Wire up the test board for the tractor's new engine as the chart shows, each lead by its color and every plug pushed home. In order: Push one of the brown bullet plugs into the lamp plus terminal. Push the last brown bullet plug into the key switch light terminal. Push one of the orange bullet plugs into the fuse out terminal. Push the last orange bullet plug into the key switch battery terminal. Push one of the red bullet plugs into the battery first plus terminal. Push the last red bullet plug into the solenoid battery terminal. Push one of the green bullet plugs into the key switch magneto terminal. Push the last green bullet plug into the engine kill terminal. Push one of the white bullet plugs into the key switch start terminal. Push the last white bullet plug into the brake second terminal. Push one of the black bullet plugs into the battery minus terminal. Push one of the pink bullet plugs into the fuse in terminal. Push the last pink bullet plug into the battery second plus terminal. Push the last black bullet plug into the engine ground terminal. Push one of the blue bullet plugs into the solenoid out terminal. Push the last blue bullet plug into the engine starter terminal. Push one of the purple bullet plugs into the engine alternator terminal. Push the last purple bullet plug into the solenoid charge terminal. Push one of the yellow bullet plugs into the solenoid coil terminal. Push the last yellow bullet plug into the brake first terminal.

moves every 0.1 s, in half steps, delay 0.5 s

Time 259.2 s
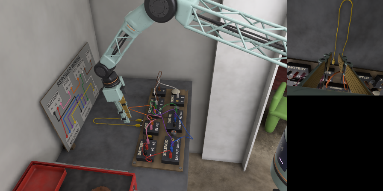C538 R464744512522597496517500599029e516575478

R502516500500500498500
hold
R500504500
R500502500500500500490
R500502500500500500490
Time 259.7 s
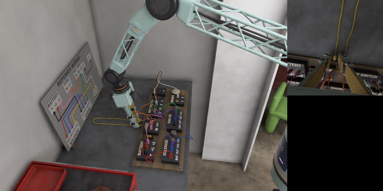C538 R475752509523597497516500599029e517574480

R500502500500500500490
hold
R500502500500500500490
R500502500500500500491
R500502500500500500493
R500502500500500500493
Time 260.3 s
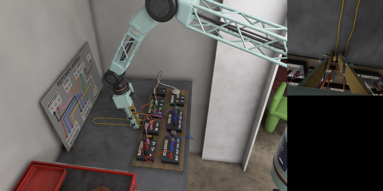C538 R475753509524597496516500599028e516576480

R500502500500500500493
hold
hold
hold
hold
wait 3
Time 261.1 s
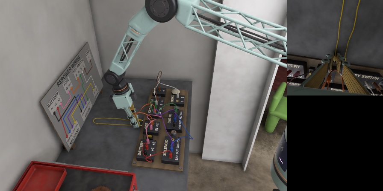C538 R475754509524597496516500599013e516576480

R478482505
R451462508
R416446508500500498500
R396442507
R391430501
R401416494
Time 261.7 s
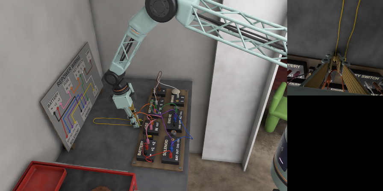C538 R475753509524597496516500599013e516576480

R414400488
R427390481500500500500
R439382477
R449380474
R458376471
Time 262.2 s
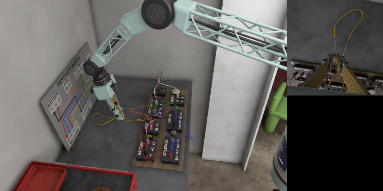C538 R451737510526597496516500599013e513580476

R466374468
R472374465
R476372465
R482370464498498498500
R487372463498496498500
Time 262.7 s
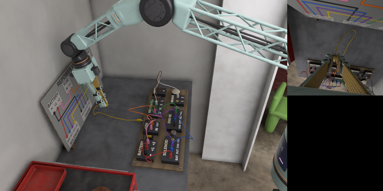C538 R433706505525597496516500599013e511574468

R497372460500492498500
R507384457500486498500
R528432464502474500500
R551488476504464502500
R566528482504460502500
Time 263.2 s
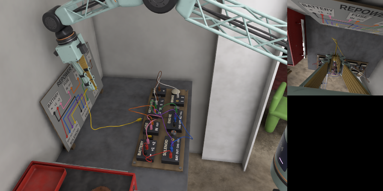C538 R427671496524597497514500599013e513560460

R571542485504460503500
R573556487507460505500
R579560488507460505500
R583564488505460507500
R589568487503460510500
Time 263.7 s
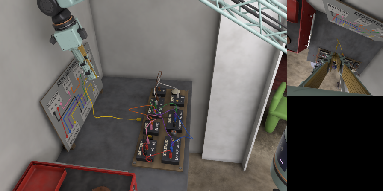C538 R434654487523597504492497600013e521538450

R593572485503460510500
R599572484501462512500
R603574484498464514500
R605570485492468517500
R605564485488472520500
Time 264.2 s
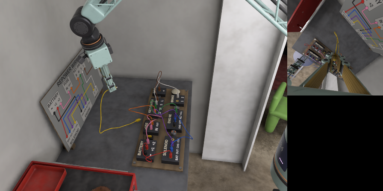C538 R456671484512598517455490589013e534518443

R605550485487478524500
R605540485483484526500
R601534488481492528500
R602540480478500531500
R583526484476504533500
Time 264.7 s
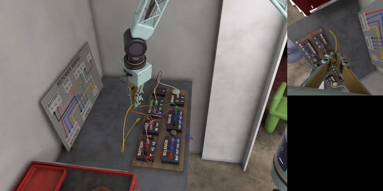C538 R483691479490598518429480568013e545506444

R575522485471506530500
R555524491468510532500
R540526499468514534500
R529526509468516534500
R512528519472516534500
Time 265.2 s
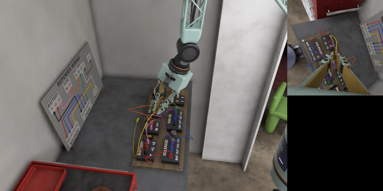C538 R510700476462592502430469565013e556504463

R503532524476518533500
R503534522478518531500
R508536513477518527500
R511538507477516525500
R512538501479516523500
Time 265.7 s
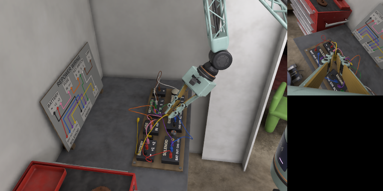C538 R523705474436576487449470580013e561522497

R515540492478516521500
R518542486478516521500
R518544484478516519500
R513548488480514519500
R507554493484512518500
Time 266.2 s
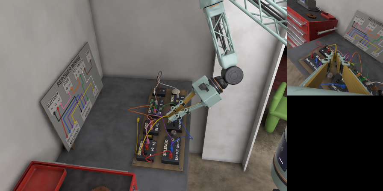C538 R525713476418555485469479593013e564556526

R504556500486514520500
R504556500490510515500
R502556498495508511500
R502538500
R500516500500502500500
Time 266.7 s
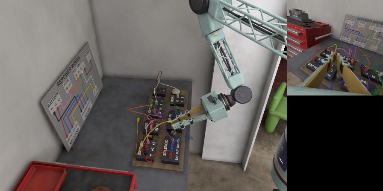C538 R529724472408538488485494599013e567594542

hold
hold
R500508500
R500516498
R500520498
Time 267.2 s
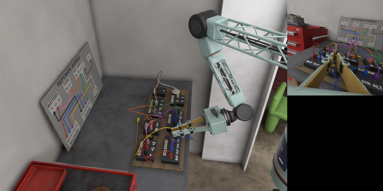C538 R529736472404526493492499600013e569626545

R500520500
R500518500
R500516500
R500512500
R500512502
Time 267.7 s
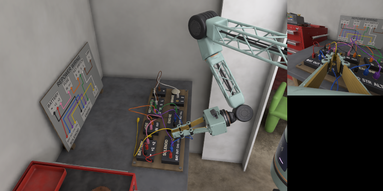C538 R529739472404527492492500600013e568627545

R500514500500500496500
R498516500
R498518500
R498516500
R498514500501500494500
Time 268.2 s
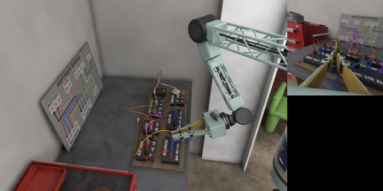C538 R529743472404527492492500600013e569632545

R498512500
R498508500501500494500
R498506500500500498500
hold
hold
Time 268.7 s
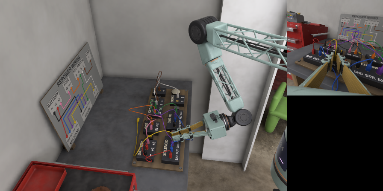C538 R529744472404526492492500600013e569634545

R500500500500500500500
hold
hold
hold
R500500500500500500510
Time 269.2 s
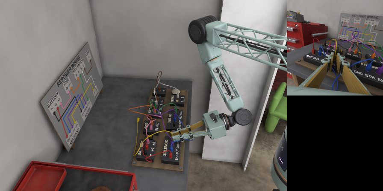C538 R529744472404527492492500600013e569633545

hold
hold
hold
hold
R518492502500500498500
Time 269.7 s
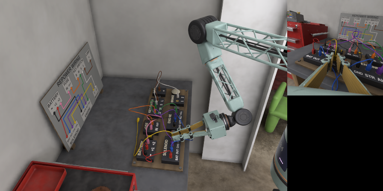C538 R529744472404527492492500600013e569633545

R543480503
R553444504502500498500
R543410505504496498500
R518404514509492495500
R493418529516488496500
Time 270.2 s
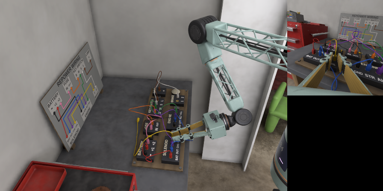C538 R530744472404527492492500600023e569633545

R478430535520486496506
R478438537524486495500
R480446535525484493500
R478452533527484491500
R479454525527484489500
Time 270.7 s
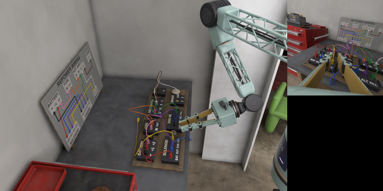C538 R539726475406532492490495599023e583616553

R478458515528482484500
R479460511528482482500
R480462498528480482500
R480466484530476478500
R477470477531474476500
